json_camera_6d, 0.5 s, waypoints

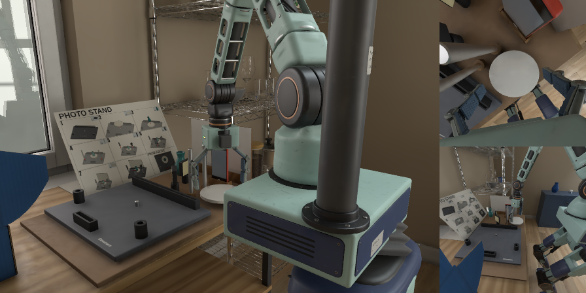R 2 116 1051, 0 97 26, 94 -9 33, 138. Base. Camera 1189, -1 -97 -26
{"arm": {"position": [0.002, 0.116, 1.051], "rotation": [-0.343, -0.244, 0.907, 0.940, -0.092, 0.330], "gripper": 0.138}, "base": [0.000, 0.000, 0.000]}

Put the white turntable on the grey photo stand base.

{"arm": {"position": [0.005, 0.126, 1.054], "rotation": [-0.344, -0.250, 0.905, 0.939, -0.090, 0.332], "gripper": 0.138}, "base": [0.000, 0.000, 0.000]}
